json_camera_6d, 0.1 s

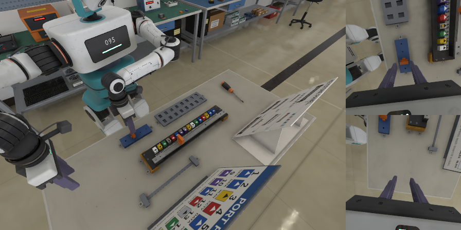R -321 201 487, 1 65 76, 61 60 -52, 46. L -202 56 727, 1 65 76, 61 60 -52, 46. Base. Camera 679, -1 -65 -76
{"right": {"position": [-0.321, 0.201, 0.487], "rotation": [0.792, -0.471, 0.388, 0.611, 0.598, -0.520], "gripper": 0.046}, "left": {"position": [-0.202, 0.056, 0.727], "rotation": [0.793, -0.473, 0.385, 0.609, 0.600, -0.518], "gripper": 0.046}, "base": [0.000, 0.000, 0.000]}

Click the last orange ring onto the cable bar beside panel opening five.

{"right": {"position": [-0.321, 0.201, 0.487], "rotation": [0.792, -0.472, 0.388, 0.610, 0.598, -0.520], "gripper": 0.046}, "left": {"position": [-0.200, 0.063, 0.735], "rotation": [0.793, -0.470, 0.388, 0.609, 0.598, -0.521], "gripper": 0.046}, "base": [0.000, 0.000, 0.000]}
